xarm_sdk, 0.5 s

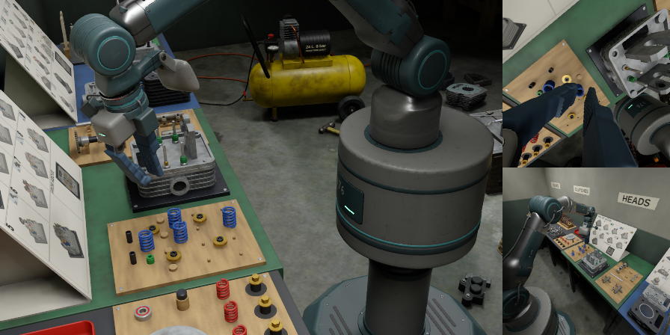R 611 169 114, -19 -14 -97, -77 -59 24, 16. Base. Camera 668 1071 635, -22 -83 -51, -96 27 -4
arm.set_servo_cartesian([611.1, 169.3, 114.1, 166.3, -0.1, -52.6])
arm.set_gripper_position(152)
base.move(0.0, 0.0, 0.0)

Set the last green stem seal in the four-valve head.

arm.set_servo_cartesian([630.0, 252.7, 81.8, 161.4, 0.3, -32.7])
base.move(0.1, -0.1, 0.0)
